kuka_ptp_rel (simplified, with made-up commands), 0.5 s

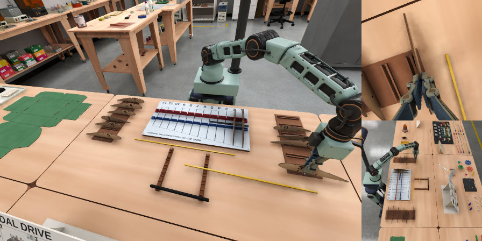R joints -37 61 3 44 -3 76 -47, 564 416 38, -1 0 -100, 100 -7 -1, 3. Torso joints 411. Base. Camera 990 81 611, -70 -23 -68, -25 97 -7

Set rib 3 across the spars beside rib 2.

PTP_REL {A1 -0.29, A2 -19.93, A3 -5.33, A4 28.46, A5 4.11, A6 -8.55, A7 15.79}
GRIP(0.0)
